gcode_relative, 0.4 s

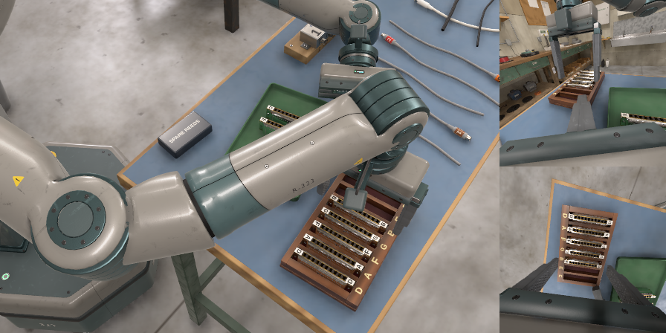R 768 -285 62, 7 12 -99, -87 49 -1, 118. L 763 -184 38, -4 -95 -31, -100 5 -1, 0. Camera 627 -688 745, -4 56 -83, 100 7 0

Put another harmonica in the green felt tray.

T1 G91 G1 X0.5 Y0.5 Z-21.3
T2 G91 G1 X0.0 Y0.0 Z0.0 A0.0 B0.0 C0.0 S0.3
